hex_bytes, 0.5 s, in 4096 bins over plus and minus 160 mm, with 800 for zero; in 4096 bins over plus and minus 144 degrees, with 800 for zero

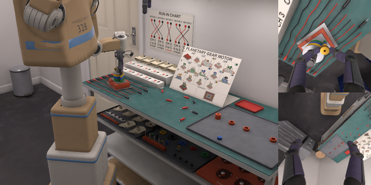R 29 170 1197, 0 100 0, 14 0 99, 126, tips 0 -74 146, 0 74 147. L -126 691 1931, 0 100 1, -10 1 -99, 23, tips 0 20 146, 0 -19 147. Base. Camera 809, 0 40 92, 100 1 0

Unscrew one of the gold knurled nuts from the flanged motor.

8008008008008008000008008008008008008008018067F88027FFADFC4680081D8018007D1802800800800
